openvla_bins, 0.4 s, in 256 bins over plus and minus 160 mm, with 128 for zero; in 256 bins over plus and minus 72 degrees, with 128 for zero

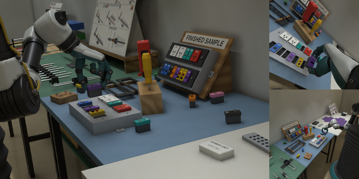R -122 -16 1355, 11 96 25, 91 -20 37, 40, tips 15 19 124, 24 73 126, 6 74 125, -10 42 56, -22 42 51. Base. Camera 455, -10 -96 -25

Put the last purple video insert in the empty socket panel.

128 128 128 128 128 128 66 128 128 128 128 128 128 128 128 128 128 128 128 128 128 128 117 123 129
